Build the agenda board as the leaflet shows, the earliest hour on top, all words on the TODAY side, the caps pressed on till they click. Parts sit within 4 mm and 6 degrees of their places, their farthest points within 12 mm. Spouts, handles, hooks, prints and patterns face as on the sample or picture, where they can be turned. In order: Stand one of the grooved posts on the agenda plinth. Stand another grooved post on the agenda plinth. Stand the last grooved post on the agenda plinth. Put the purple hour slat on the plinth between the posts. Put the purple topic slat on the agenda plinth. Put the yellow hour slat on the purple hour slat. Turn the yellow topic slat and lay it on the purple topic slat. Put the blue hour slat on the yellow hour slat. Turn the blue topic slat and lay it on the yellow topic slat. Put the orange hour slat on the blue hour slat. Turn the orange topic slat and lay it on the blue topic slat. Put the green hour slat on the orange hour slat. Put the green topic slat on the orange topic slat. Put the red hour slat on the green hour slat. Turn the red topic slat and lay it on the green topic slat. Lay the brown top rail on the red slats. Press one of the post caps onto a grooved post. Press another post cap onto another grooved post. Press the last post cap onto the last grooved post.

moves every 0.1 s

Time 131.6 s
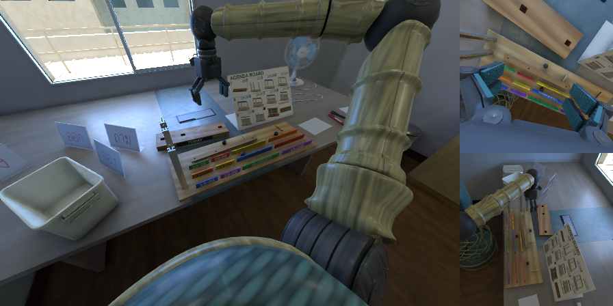C544 R482568401500600500580500560112e596507364

hold
B500500495
B500500481
B500500463
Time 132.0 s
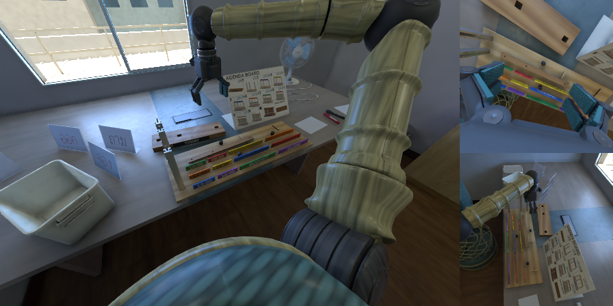C544 R482568401501600500580500560112e594507366

R503499499 B500500449
B500500440
R501499500 B500500438
B500500442
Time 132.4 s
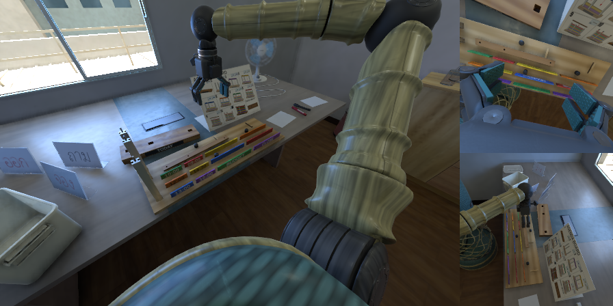C544 R482568401500600500580500560112e593507366

B500500452
R498500499 B500500467
B500500485
R496500499
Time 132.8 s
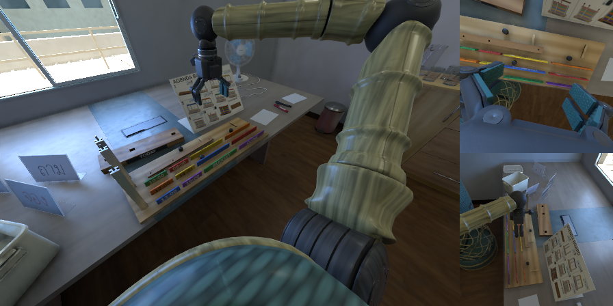C544 R482568401500600500580500560112e596507364

hold
hold
hold
hold
hold
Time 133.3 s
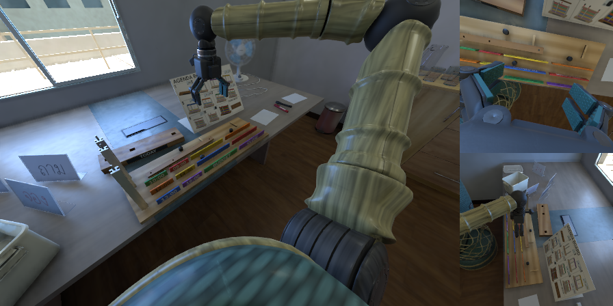C544 R481568401500600500580500560112e596507364

R493499496500497500460
R486498491500492500460
R474496485500486500460
R465495479500481500460e472490506
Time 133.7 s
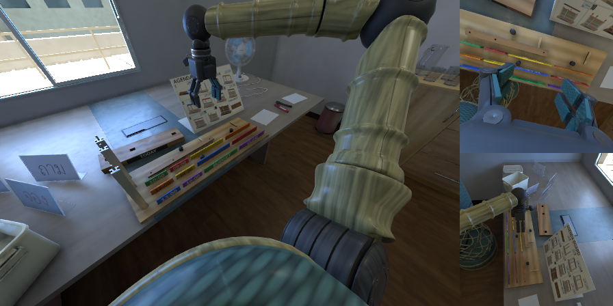C544 R475567397500600500572500569077e591504365

R458494475500478500460e466490508
R455494474500476500475e462488507
R454494473500475500500e460488506
R453494472500475501500e460491506
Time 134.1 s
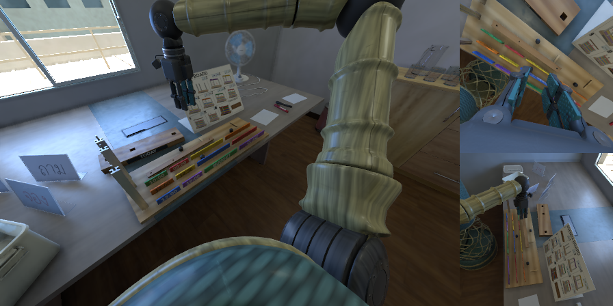C544 R456564386501600500544500590034e574499368

R454494473500475501500e460493505
R454494474499475501500e458494504
R454494473499475500500e457495503
R454493473500475501500e457496503
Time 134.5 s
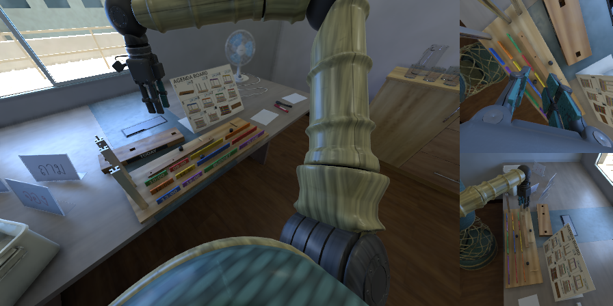C544 R436561374501600499506500600034e555495370

R454494473500475501500e457498502
R455494474500475501500e456499501
R454494473500475501500e455500499
R454494473500475501500e454501498
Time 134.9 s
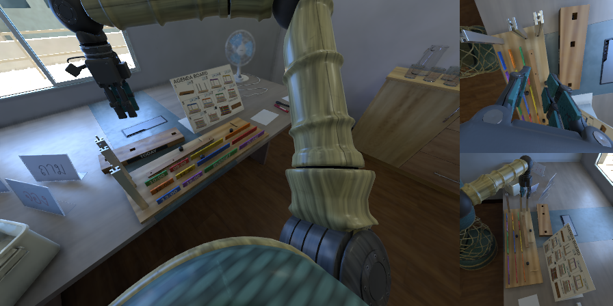C544 R416559362501600500468500595034e536495369

R454496473500475500500e454504497
R456500474500476500500e455506496
R463511478499479501500e462509498
R472520483499484501500e471511502
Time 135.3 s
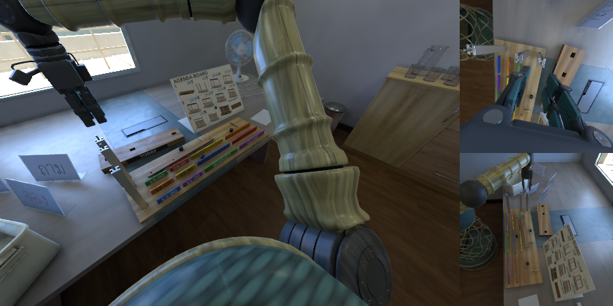C544 R397560351501600499437501577034e516497368

R485522492500492501500e483510504
R495518498e494507504
R500509499
hold
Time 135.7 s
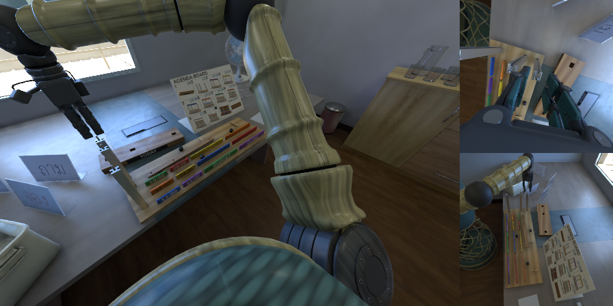C544 R393567349500600499431501573034e511500369

R500500500500500500500
hold
R500501500
R500505500
R500512500
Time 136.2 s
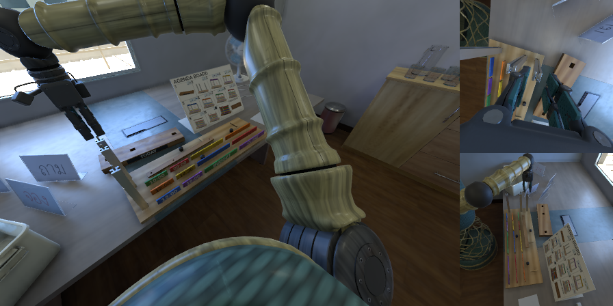C544 R393569349500600499431501573034e511501370

R499522501
R500530501e497512507
R500534500e497514508
R500532500e496512507
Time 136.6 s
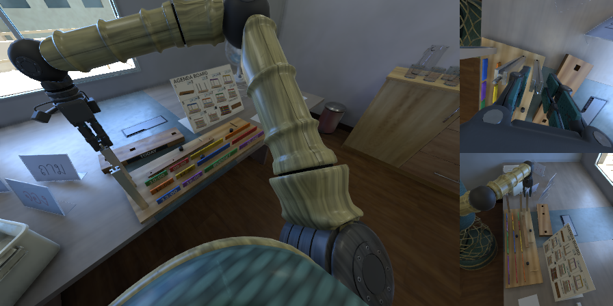C544 R393582349500600499431501573034e510505372

R500524499e497509505
R500516499
R500508500
hold
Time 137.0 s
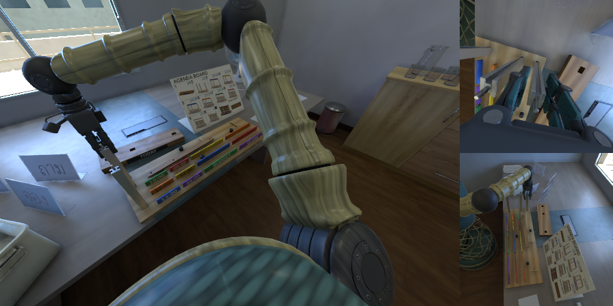C544 R393588349500600499431501573034e509508374

hold
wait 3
R500499499500500500466
hold
hold
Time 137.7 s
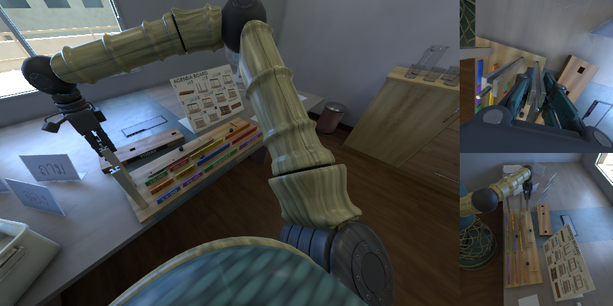C544 R393588349500600499431501573019e509508373

hold
R500498500
R500492500
R500484500
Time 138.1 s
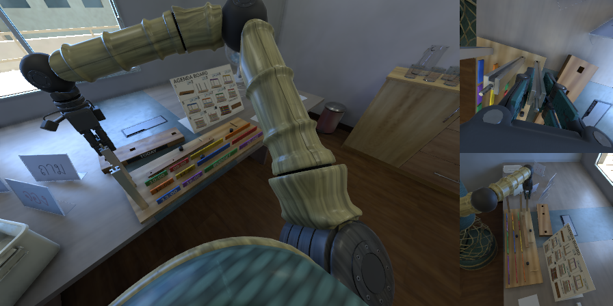C544 R393586349500600499431501573019e509507373

R499471500e503491495
R496461502e501489493
R485464509500501500500e490491491
R471473517500502500500e477498491
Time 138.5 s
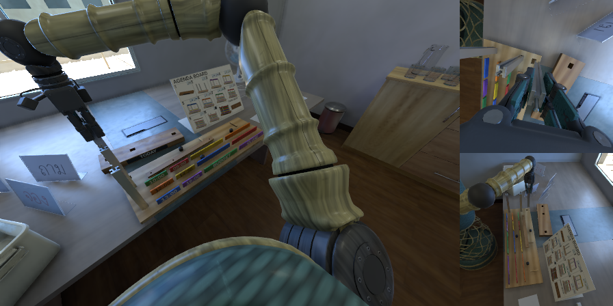C544 R388571352500600499432501573019e508503370

R461487524500503500500e467506492
R457497528501504500500e462510491
R456500529501504500500e459513490
R456502528501504501500e458515489
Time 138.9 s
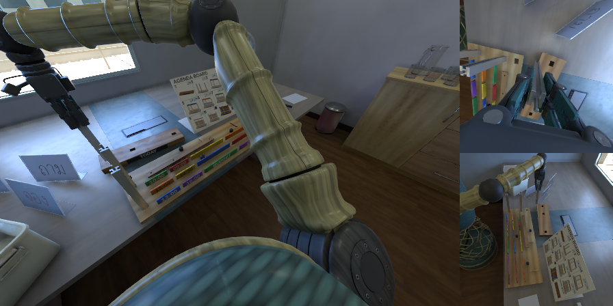C544 R370569364501600498436502577019e492507366

R460508525501503501500e462518490
R467515521501503501500e467519493
R480517513e480515497
R492516505
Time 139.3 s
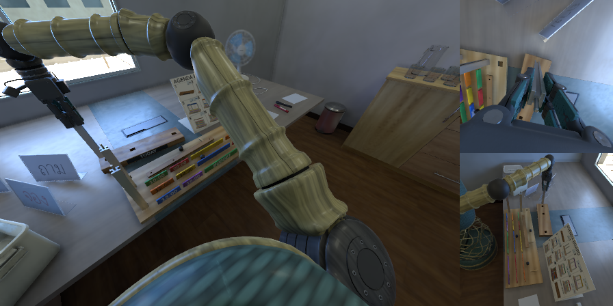C544 R358575372501600499439501579019e478515363

R499509501
hold
hold
hold
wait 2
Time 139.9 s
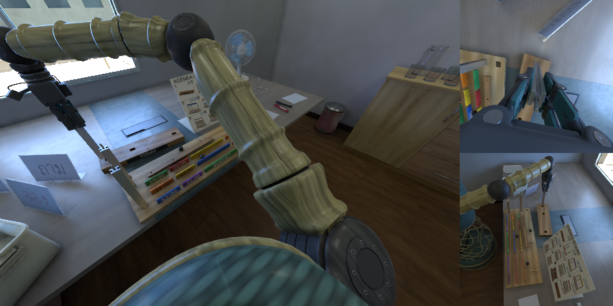C544 R358577372500600499439501579019e477516363

R504502503
R508505506
R507507506
R503509502
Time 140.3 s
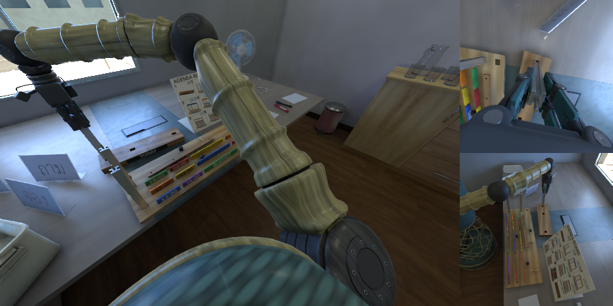C544 R360579374500600499439501579019e480516365

R499510499
R499509499
hold
hold
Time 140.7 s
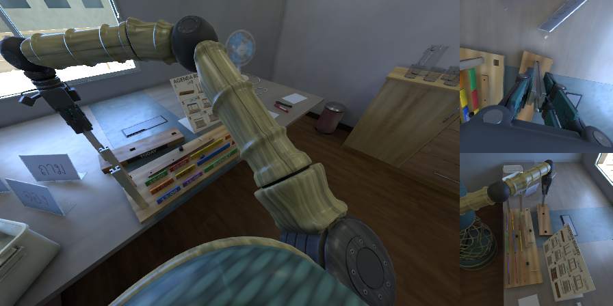C544 R360582374500600499439501579019e480517366

hold
R500508500
R500514500
R500519500e500510506
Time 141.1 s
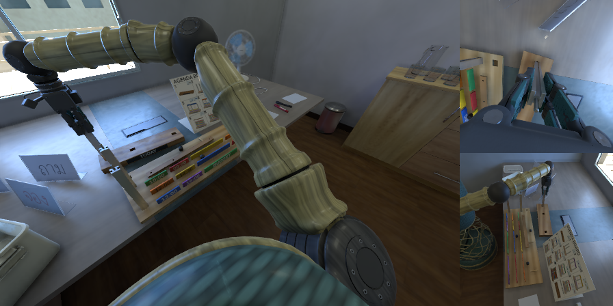C544 R360585374500600499439501579019e479518366

R500520501
R500520501
R500517500
R500518500
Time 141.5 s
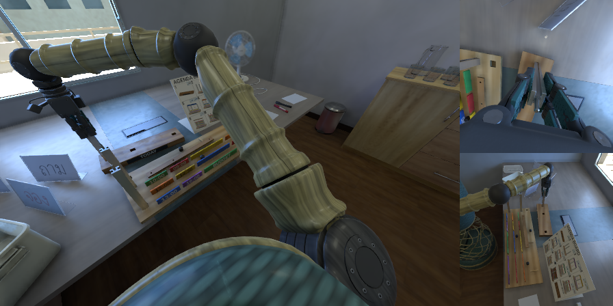C544 R359588374499600500439500579019e479520368

hold
hold
R500509501
R500502501
R501500501
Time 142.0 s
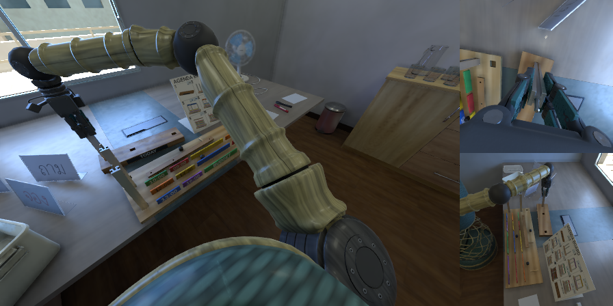C544 R360588374500600499439500579019e480519367

R501500500500500500515
hold
hold
hold
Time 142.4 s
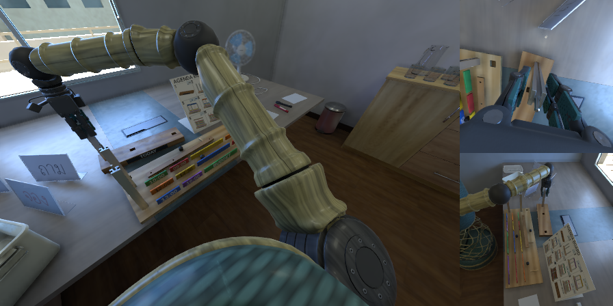C544 R360588374499600499439500579034e480519367

R500499499
R500492500
R500483500
R500470499e500491495
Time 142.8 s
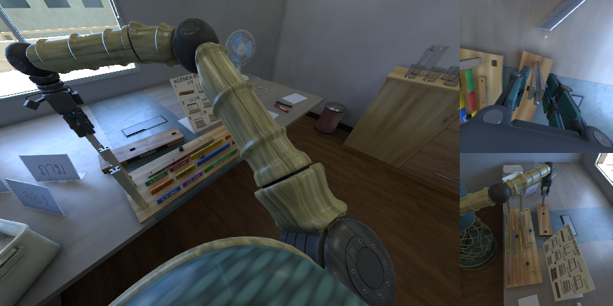C544 R360584374500600499439501579034e480518366

R500458499e500487492
R501452499e500483490
R505454495e503482491
R517468486500499499500e516481497
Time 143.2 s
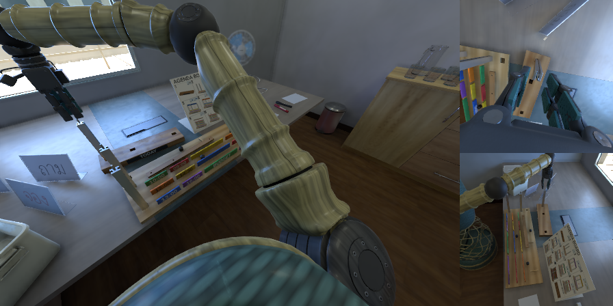C544 R361565373500600499439501579034e481511363

R529482476500497499500e530481504
R538491470500497500500e539481508
R542497466500497500500e542482508
R543501465500497500500e541485508
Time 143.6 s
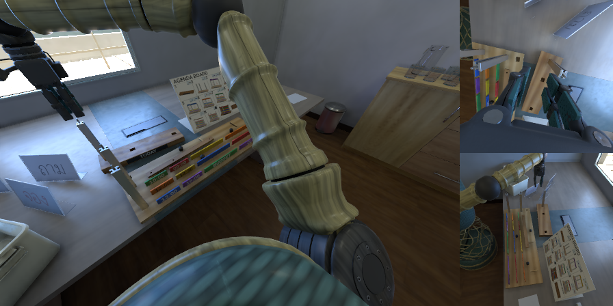C544 R376560361500600500436500576034e496502365

R543501465500497499500e538487506
R542501465499497499500e536488504
R541502465e534490504
R537509469499498499500e529495505
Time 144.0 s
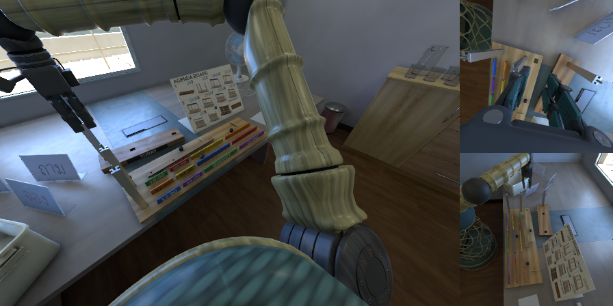C544 R394560346500600500433499574034e513497367

R531519475499498499500
R518532486
R506541495e499513509
R500544499e493517511
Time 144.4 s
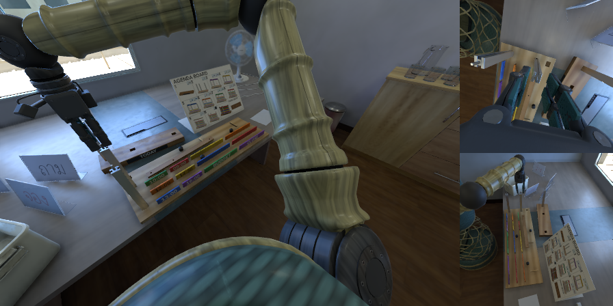C544 R403570339500600500431500573034e518498370

R499542500500499500500e493515510
R500532499e495511507
R500521499
R500510500
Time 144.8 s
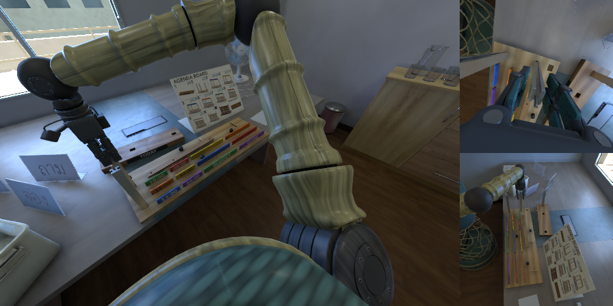C544 R403586339500600500431500572034e515504373

hold
hold
hold
hold
R500500500500500500466
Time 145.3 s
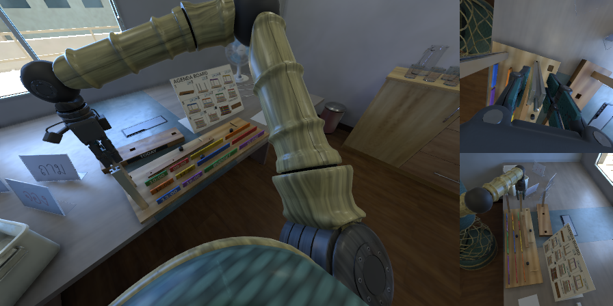C544 R403588339500600500431500572034e515504373

hold
hold
hold
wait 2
R500496499
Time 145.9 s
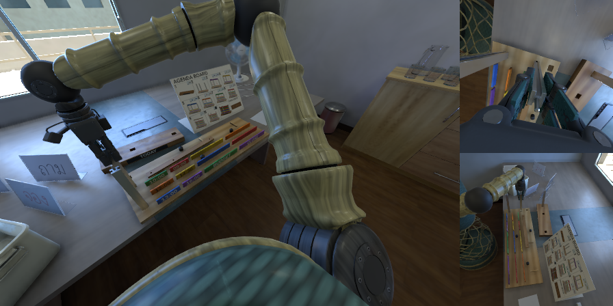C544 R403588339500600500431500572019e515504373

R500489499
R500477500
R499464502e506490494
R495461510500501500500e504492495
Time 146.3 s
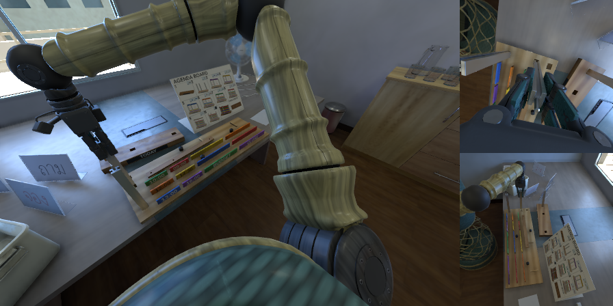C544 R403578339500600500431500572019e517500371

R487468525500502500500e498497497
R481481537500502500500e492503501
R478493545500502500500e487509503
R477499548501503500500e484511503
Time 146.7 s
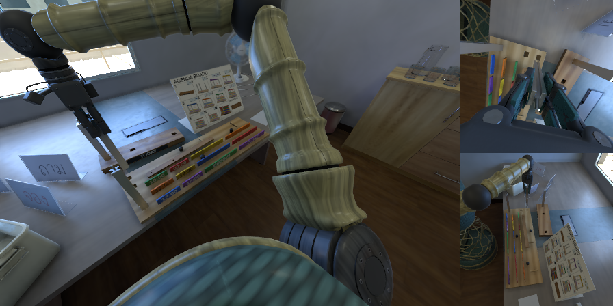C544 R397569351500600499432501574019e514502371

R476501548501503500500e482512503
R476500548501503501500e480512503
R476501548501503501500e478514502
R477505546501503500500e477515501
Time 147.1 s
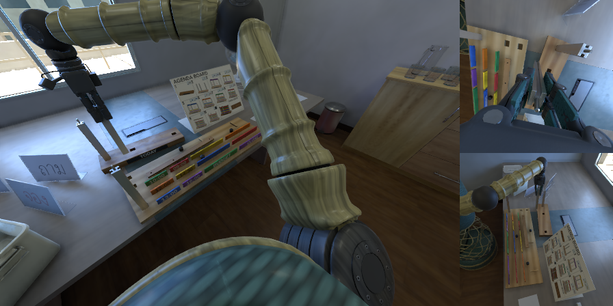C544 R385569375500600499436501577019e505507372

R479512541501502500500e478517502
R485516529
R493517515501501501500
R498513504
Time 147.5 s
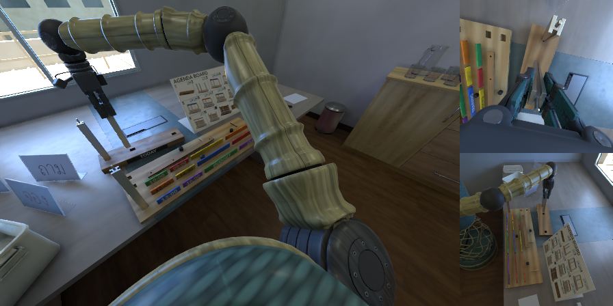C544 R379575388500600500438501579019e498514373

hold
hold
hold
hold
R504502502
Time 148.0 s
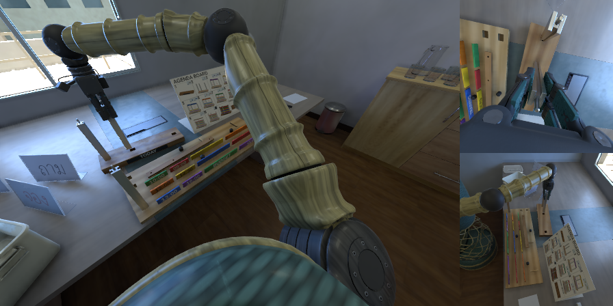C544 R379577388500600500438500579019e498514374

R507505505
R506508504
R502510502
R500510500
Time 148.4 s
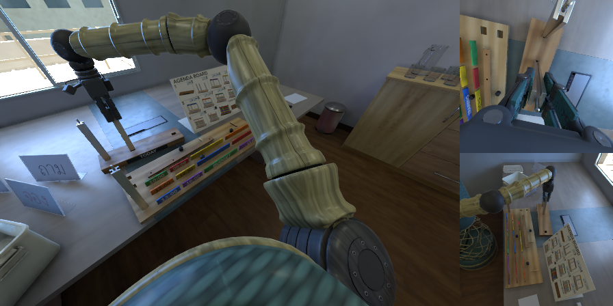C544 R381581390500600500438500579019e500515375

R500508500
R501505500
hold
hold
